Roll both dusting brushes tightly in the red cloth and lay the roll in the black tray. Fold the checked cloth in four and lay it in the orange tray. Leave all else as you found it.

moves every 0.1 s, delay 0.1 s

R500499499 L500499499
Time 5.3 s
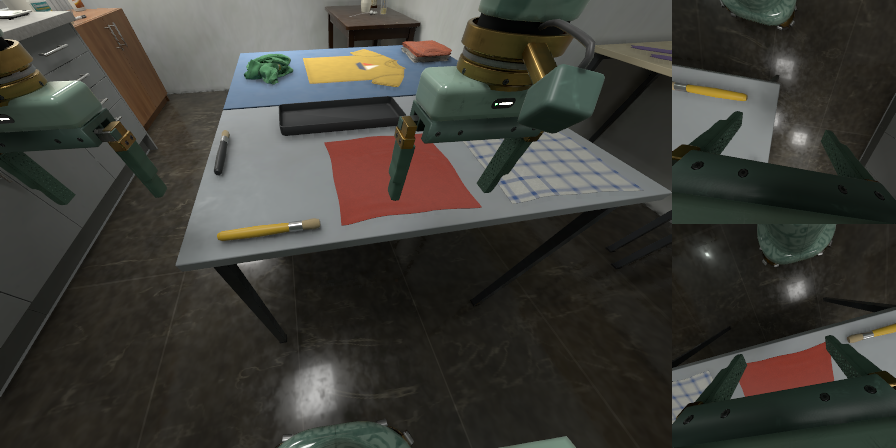C551 R533549303500600501401500488110e602505288 L424553304500600500401500488110e375518254

hold
B502498500
B505495500
B507492501
B508489501
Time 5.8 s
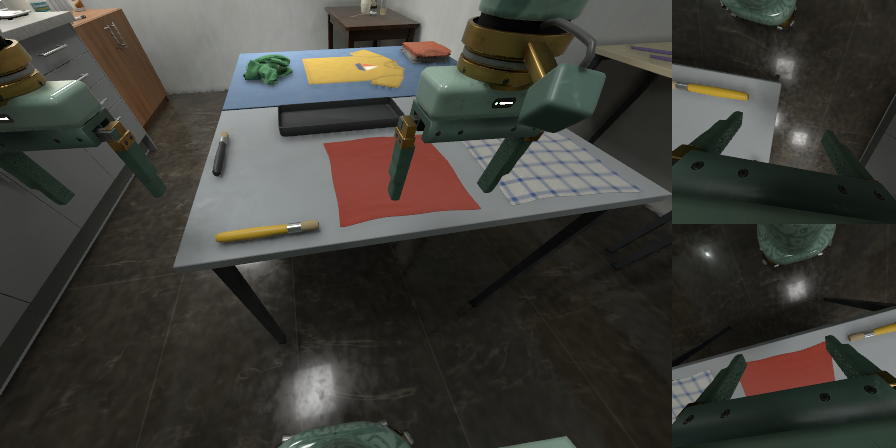C551 R533549303500600501401500488110e602505287 L424553304500600500401500488110e375518254

B510487501
B513485501
B515483502
B516481502
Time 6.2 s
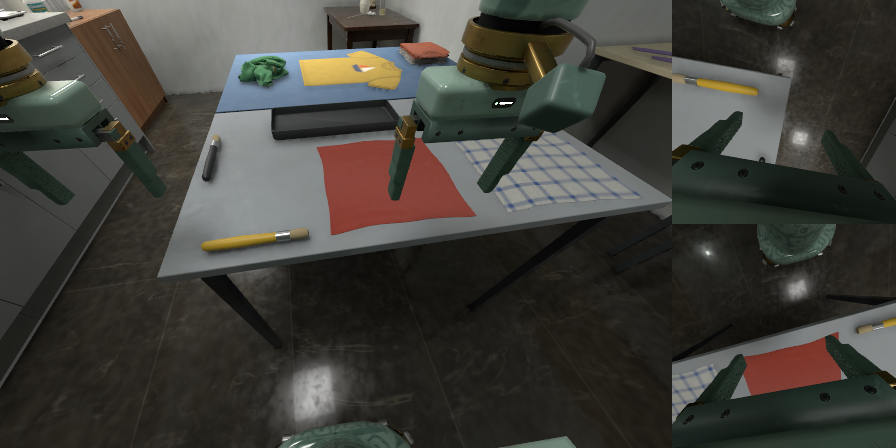C551 R533549303500600501401500488110e602505287 L424553304500600500401500488110e374518253

B517480502
B518478502
R500500500 L500500500 B519477502
B520476502
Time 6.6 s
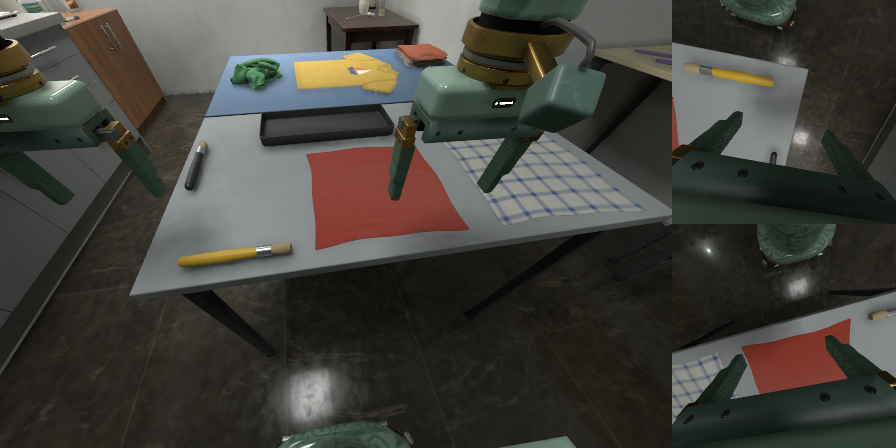C551 R533549303500600501401500488110e601505287 L424553304500600500401500488110e374518253

B521475502
B522474502
B522474502
B522474502
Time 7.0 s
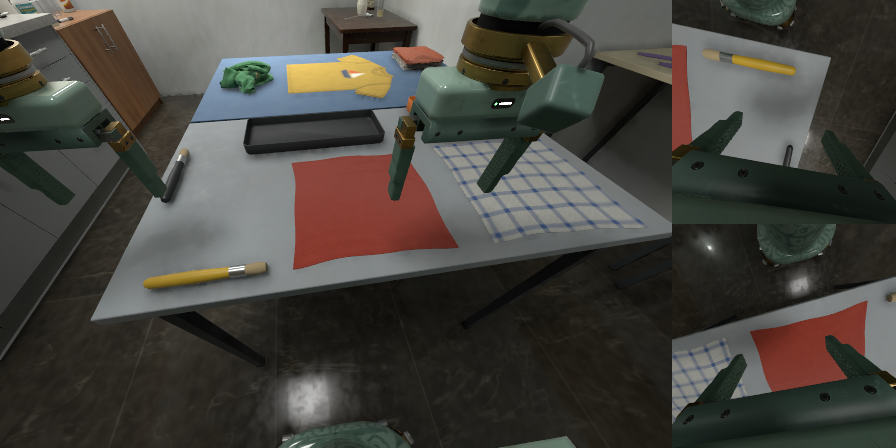C551 R533549303500600501401500488110e601505287 L424553304500600500401500488110e374518253

B522474502
B521475503
B520476503
B520477502
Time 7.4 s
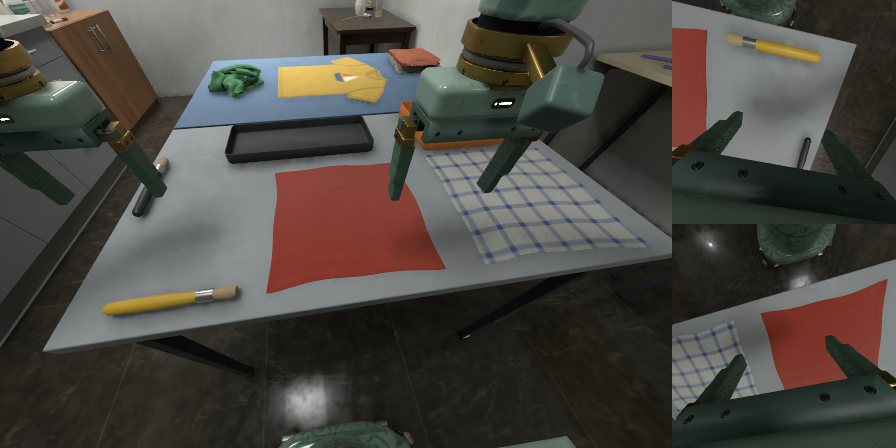C551 R533550303500600500401500488110e601505286 L424553304500600500401500488110e374518253

B519478502
B517479501
B516481501
B514483502
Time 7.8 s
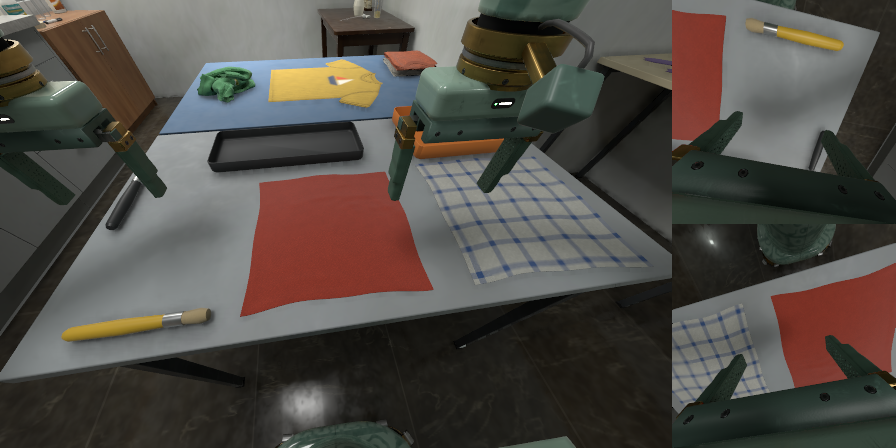C551 R533550303500600500401500488110e602505287 L424553304500600500401500488110e374518253

B512485502
B510487501
B509490500
B507492501
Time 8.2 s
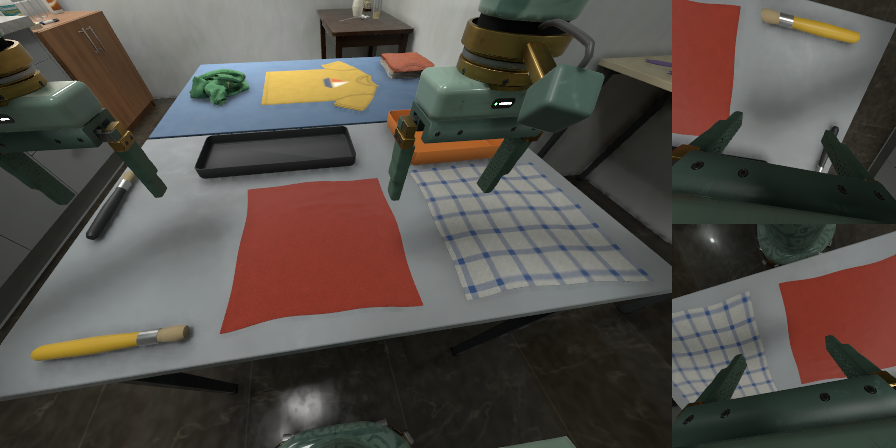C551 R533550303500600501401500488110e602505288 L424553304500600500401500488110e375518254

B505495501
hold
hold
R500500501500501500500 L498500500
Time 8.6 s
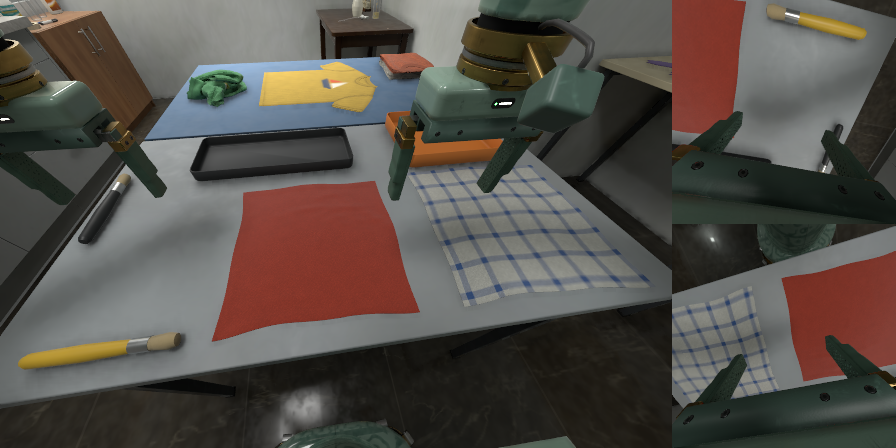C551 R533550303500600500401500488110e602505288 L424553304500600500401500488110e375518254

R502505509500508500500 L488504508
R504511520500516500495 L475508517500499500480
R504516528500519500500 L466512523500498500500
R505518532500519500470 L461514525500498500460
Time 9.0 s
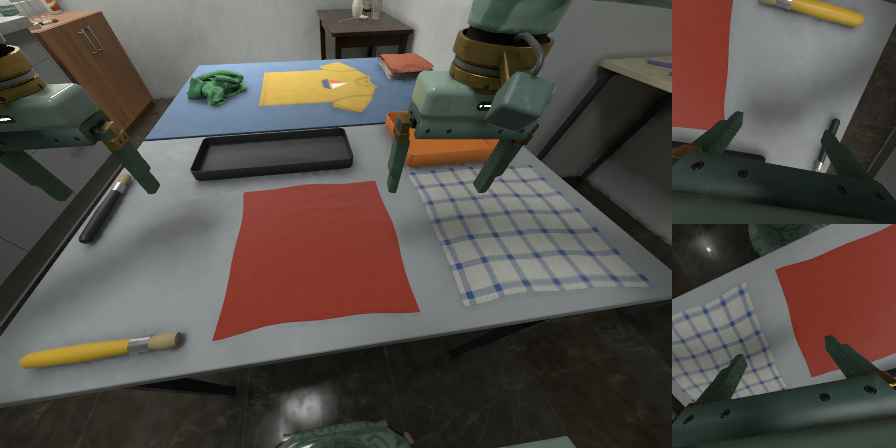C551 R534553309500600500400500504105e602506289 L417555309500600500401500487093e374520254

R506519533500519500500 L459514527501499500475
R506519533501519500475 L459513527501499501482
R505517531501519500500 L459514527
R505515528501519500479 L461514526501499501500
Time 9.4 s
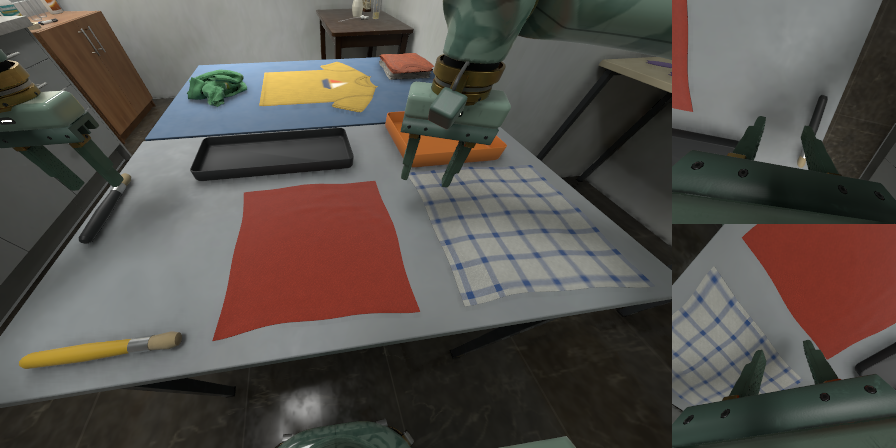C551 R537562325500600500406500535053e601513293 L397562322500600500401500486050e374527256

R504513524501519500500 L465515523501498501500
R504512521500520500500 L471516520
R504510518500520500500 L481519515501499500500
R503508515501518500500 L490520510501499500500
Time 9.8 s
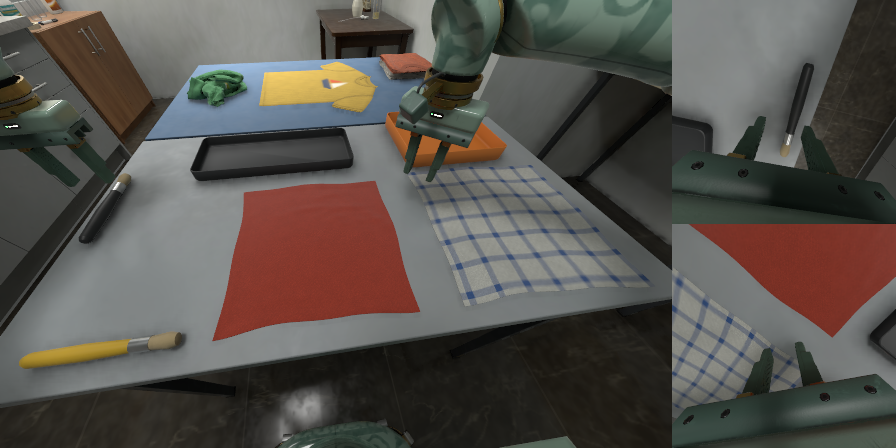C551 R538567333500600500419500558032e599515295 L385569330500600500401500484050e376530259

R501504508501511500500 L496513505
hold
hold
hold
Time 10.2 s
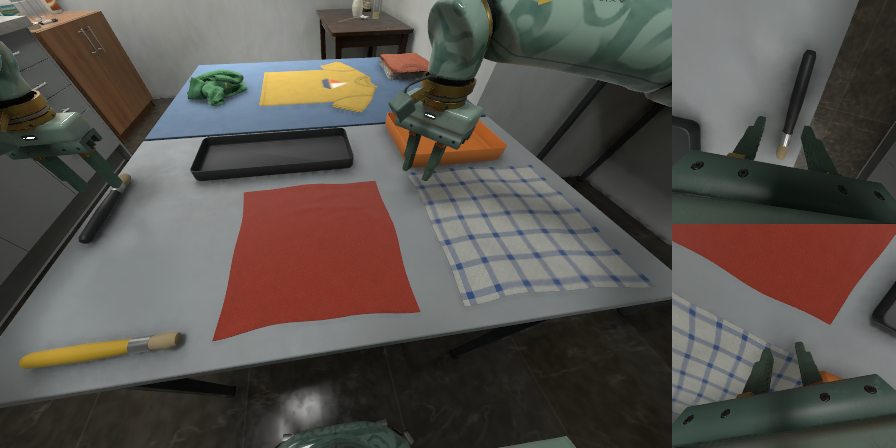C551 R539569336500600500427500569032e598517296 L384573332500600500401500483050e377533261

hold
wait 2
R501498499
hold
hold
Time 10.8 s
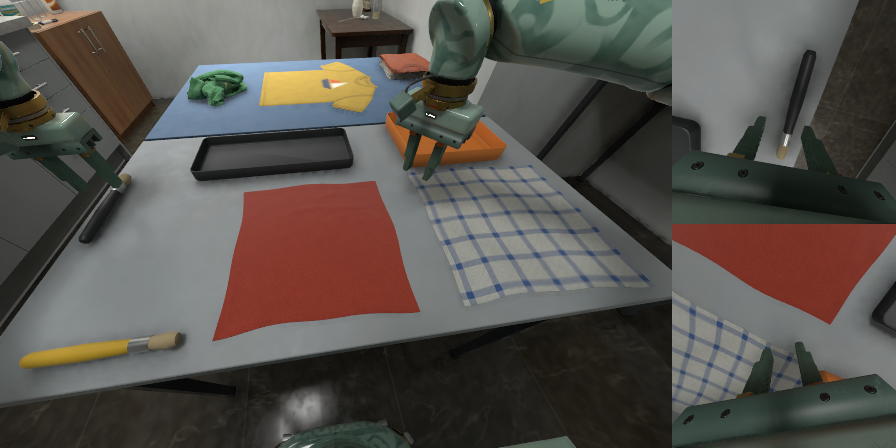C551 R539569336500600500427500568032e598517296 L384573332500600500401500483050e377533261

hold
L495506496
L490514492500501500500
L491520493500502500500
L495521497500503500500
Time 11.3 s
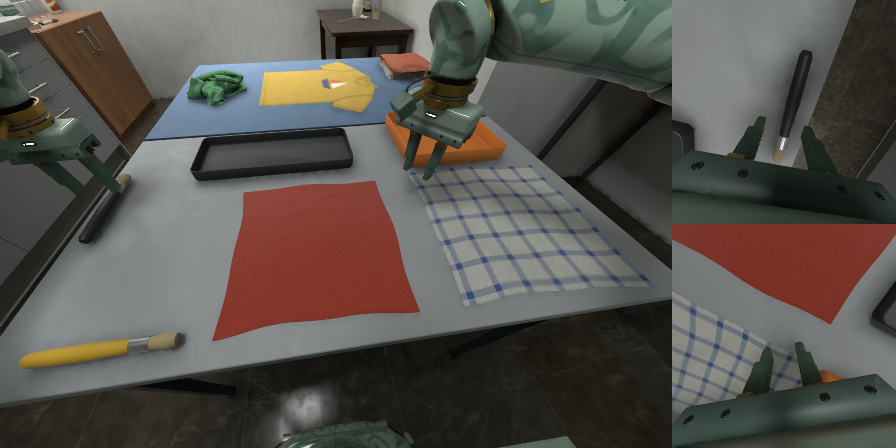C551 R539569336500600500427500568032e598517296 L382576330500600500401500483050e375535259

L499520499
L500517499500500500480
L500510499
L500503499500500500464
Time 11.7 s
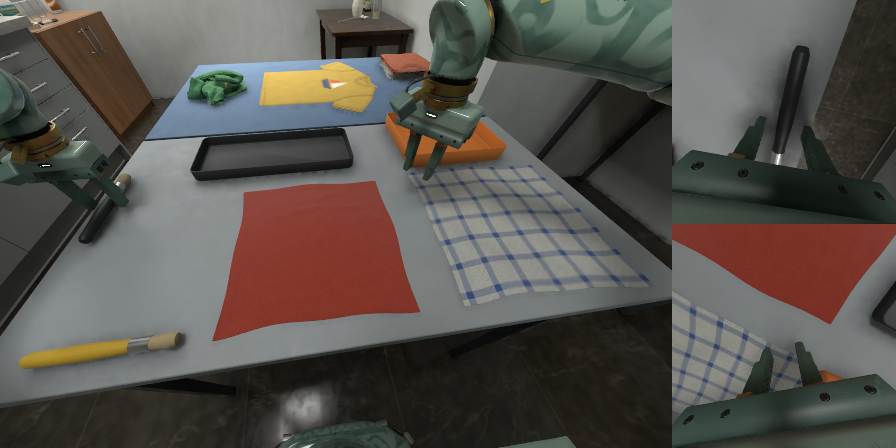C551 R539569336500600500427500568032e598517296 L380585330500600500401500486036e375539258

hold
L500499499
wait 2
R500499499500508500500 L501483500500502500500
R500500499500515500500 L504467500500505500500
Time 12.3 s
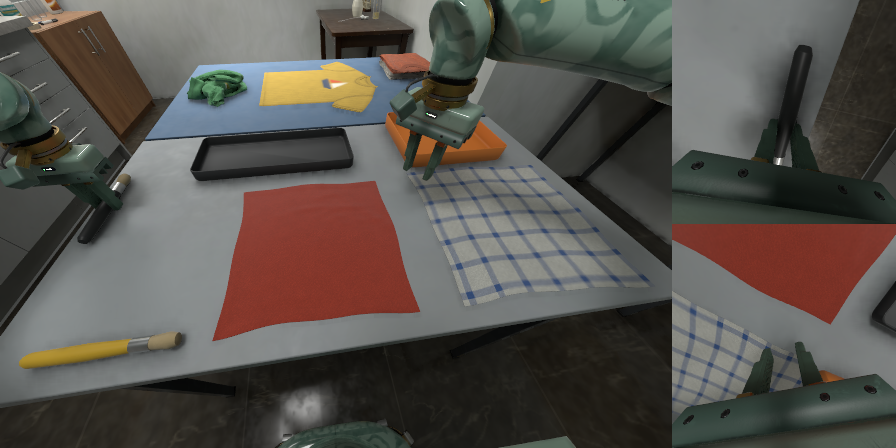C551 R539568336500600500428500569032e598517296 L380586329500600500401500486019e375538258

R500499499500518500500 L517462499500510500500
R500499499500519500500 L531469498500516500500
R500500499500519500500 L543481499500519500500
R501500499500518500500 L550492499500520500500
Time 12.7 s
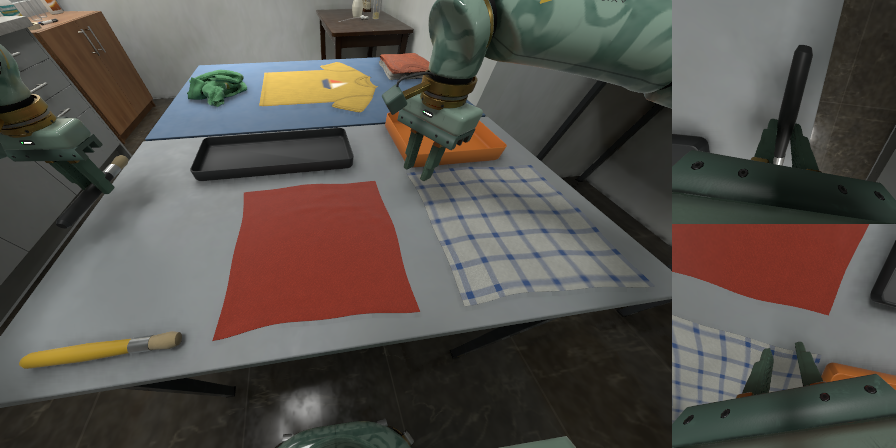C551 R539568336500600500446500584032e598518296 L387573329500600500400500500019e376534259

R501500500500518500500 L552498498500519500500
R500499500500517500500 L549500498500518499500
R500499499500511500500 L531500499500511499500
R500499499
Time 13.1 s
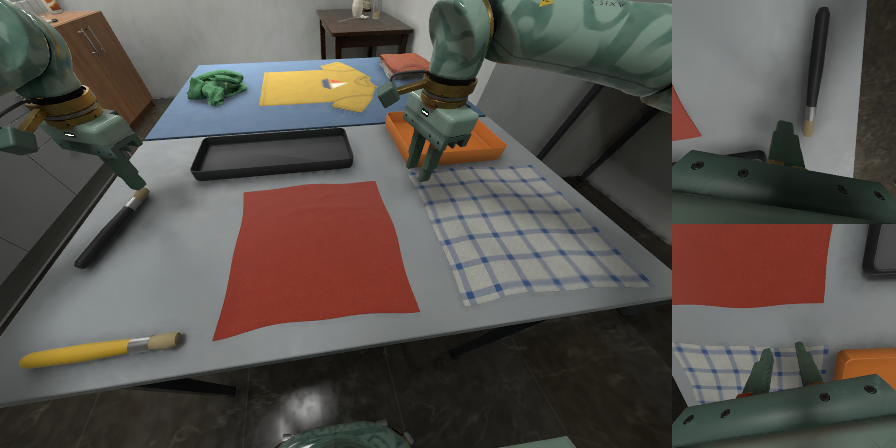C551 R539569336500600500471500596032e598519296 L408571329499600500404499528000e379533264

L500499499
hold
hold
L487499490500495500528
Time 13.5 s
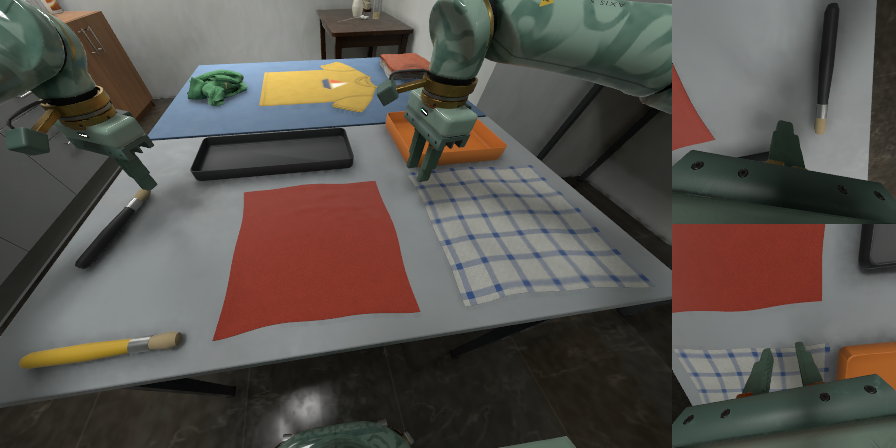C551 R539569336500600500474500597032e598519296 L411571329500600500405500531000e380533265

L473498481500491500540
L466498477500489500540
L468499478500489500511
L474505484499488500500
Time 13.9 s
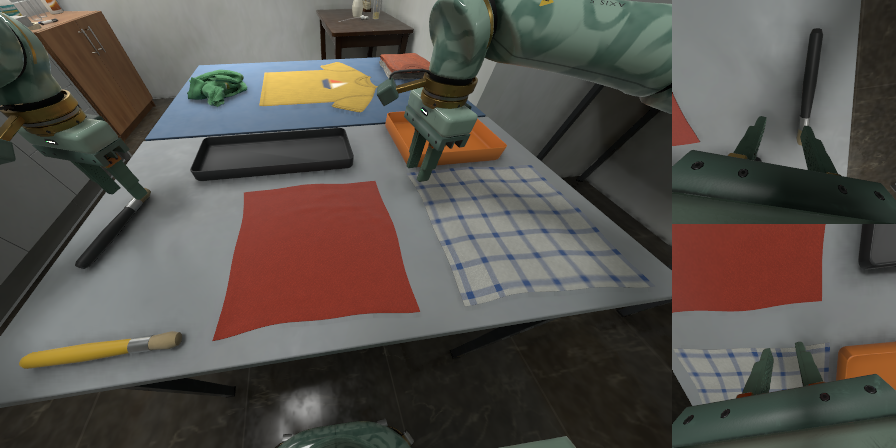C551 R539568336500600500474500596032e599519296 L402570323500600501402500521049e375532257

L481510491499489500500
L490508496
L497502498500498500500
hold
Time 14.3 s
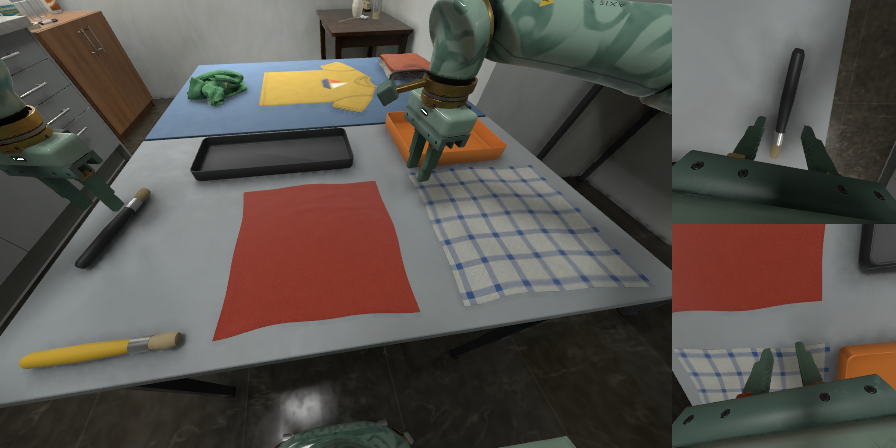C551 R539569336500600500474500596032e598519296 L393573318500600500400500507050e371533251

hold
L500510496
L500521493
L499526493
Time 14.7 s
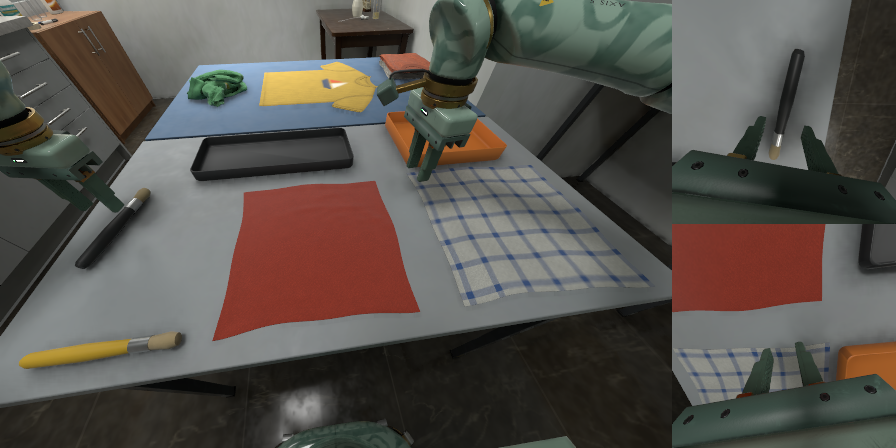C551 R539569336500600500474500596032e598519296 L393576317500600500400500507050e370536249

L499523496
L500520498
L500515499
L500508500
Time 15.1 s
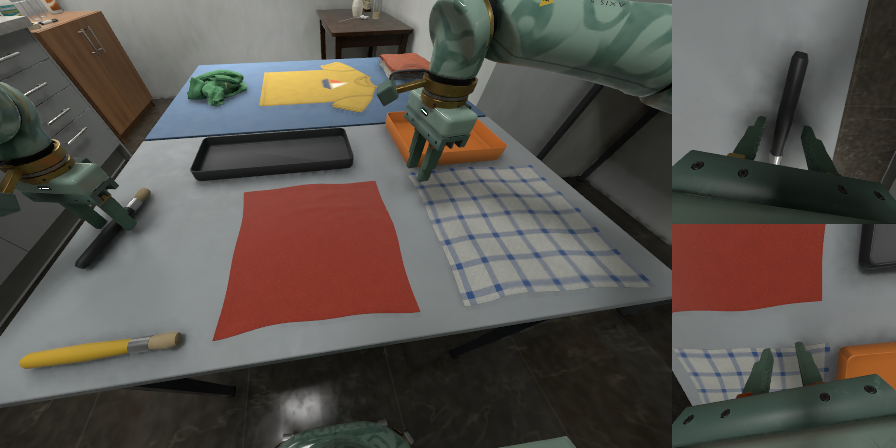C551 R539569336500600500474500596032e598519296 L393586316500600500400500507050e369539248

hold
hold
hold
L500502500500501500480
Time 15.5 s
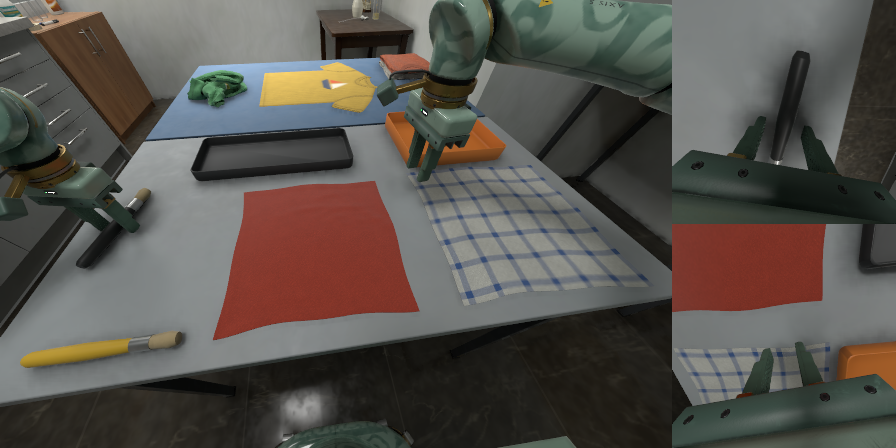C551 R539569336500600500474500596032e598519296 L393586316500600500400500507050e369539248

L500499500500501500460
L500498500500500500461
L500497499
hold
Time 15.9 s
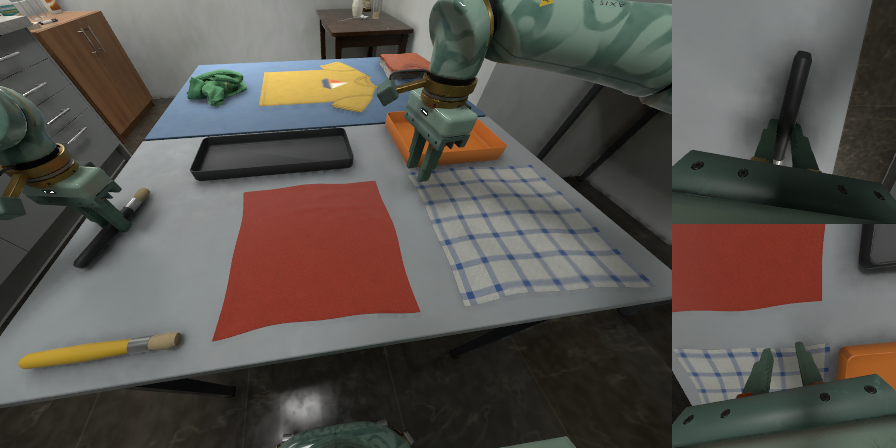C551 R539569336500600500474500596032e598519296 L393586316500600500400500507019e369539248

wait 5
L500499499
hold
hold
hold
R500500500500508500500 L500483500500502500500
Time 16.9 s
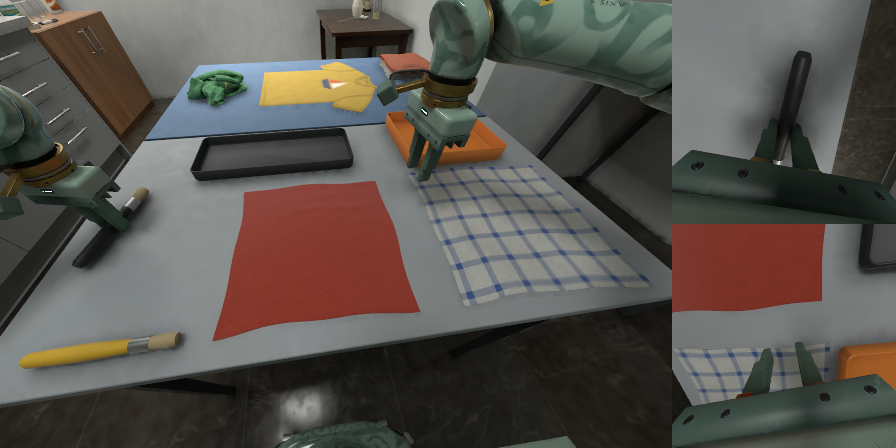C551 R539569336500600500474500596032e598519296 L393585316500600500400500507019e369539248

R501500500500514500500 L503468500500505500500
R501500500500511500500 L517463501500511500500
L531469503500516500500
L542481505500518500500
